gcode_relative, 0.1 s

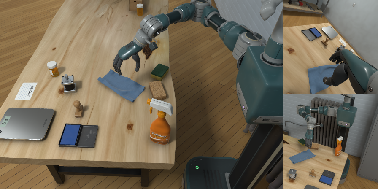R 537 -203 159, 0 1 -100, 96 27 0, 63, tips 15 8 124, 21 86 125, 4 87 125, -12 86 122, -27 85 110. Camera 444 617 841, 3 -70 -71, -100 -4 0

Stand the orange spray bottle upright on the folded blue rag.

G91 G1 X-8.8 Y15.7 Z15.6 A0.0 B0.2 C3.4 S57.3
M100 (thumb) 0.5 3.9 0.0
M100 (ring) 0.0 -1.6 0.0
